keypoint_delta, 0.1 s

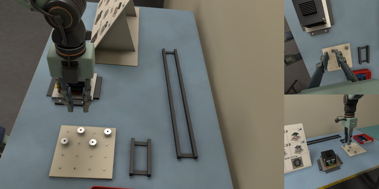R -119 563 475, 0 100 0, 100 0 4, 28. Base. Camera 675, 7 73 68, 100 -9 0

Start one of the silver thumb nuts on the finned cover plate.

R504533485500500492499501502 B500500500
